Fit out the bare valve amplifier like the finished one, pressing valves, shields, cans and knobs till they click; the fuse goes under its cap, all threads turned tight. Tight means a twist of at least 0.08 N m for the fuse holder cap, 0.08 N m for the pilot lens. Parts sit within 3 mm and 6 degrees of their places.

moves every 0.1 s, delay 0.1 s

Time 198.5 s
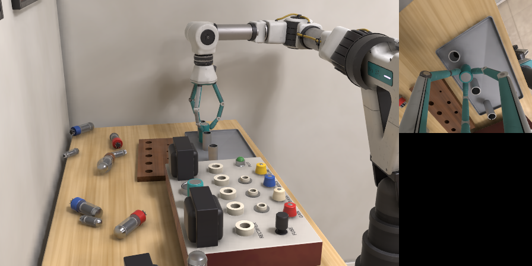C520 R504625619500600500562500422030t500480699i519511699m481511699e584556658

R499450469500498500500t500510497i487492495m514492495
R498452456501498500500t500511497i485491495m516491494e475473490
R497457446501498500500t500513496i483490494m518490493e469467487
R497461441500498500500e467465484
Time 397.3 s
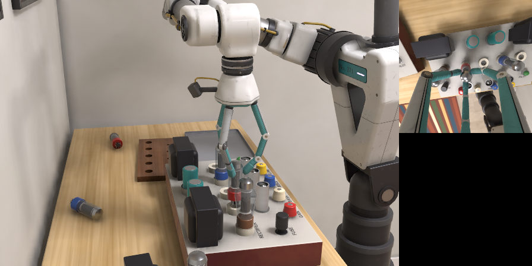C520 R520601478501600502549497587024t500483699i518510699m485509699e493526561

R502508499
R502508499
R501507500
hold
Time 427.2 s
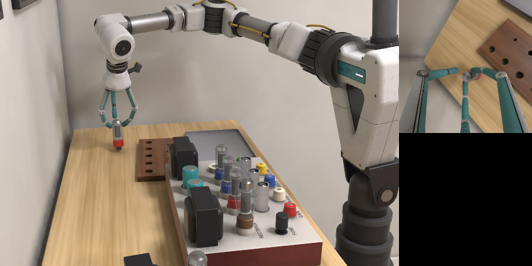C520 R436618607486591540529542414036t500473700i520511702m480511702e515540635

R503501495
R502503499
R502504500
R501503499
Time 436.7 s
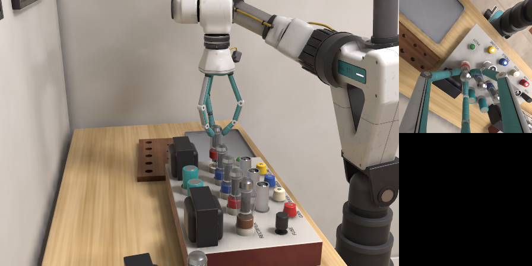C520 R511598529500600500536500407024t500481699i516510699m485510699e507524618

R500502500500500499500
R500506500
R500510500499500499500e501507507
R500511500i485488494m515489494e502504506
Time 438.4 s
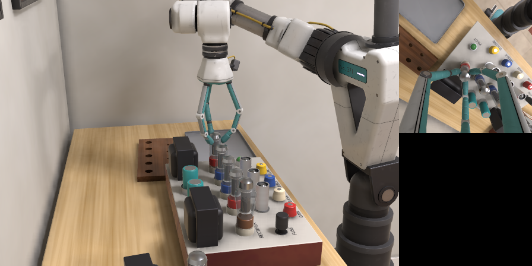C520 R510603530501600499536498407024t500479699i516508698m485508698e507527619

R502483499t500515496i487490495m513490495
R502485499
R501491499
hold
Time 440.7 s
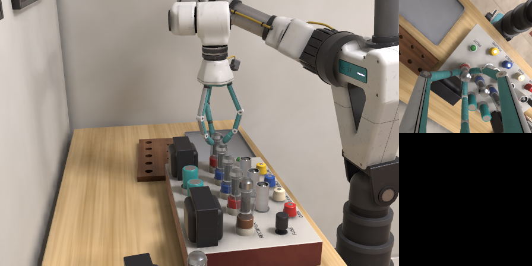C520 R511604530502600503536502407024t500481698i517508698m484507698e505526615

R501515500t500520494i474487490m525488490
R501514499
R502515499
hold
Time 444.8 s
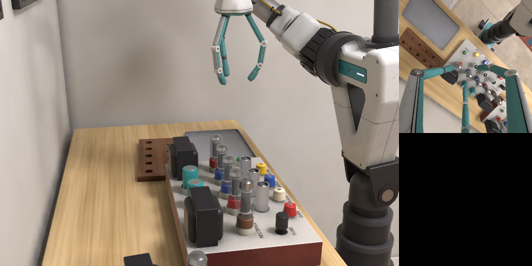C520 R521564529502600504536503407066t500461699i534520699m466520699e515506613

hold
hold
hold
hold
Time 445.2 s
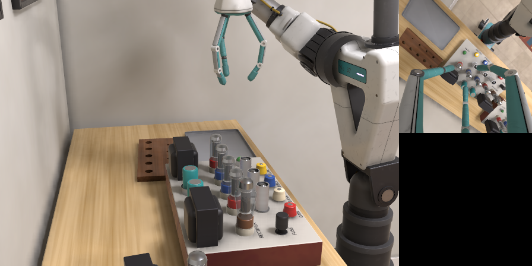C520 R521564529502600504536502407066t500461699i534520699m466520699e515506613

hold
hold
hold
hold
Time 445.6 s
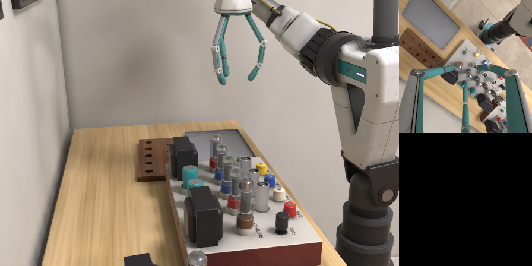C520 R521564529502600504536502407066t500461699i534520699m466520699e515506613

done
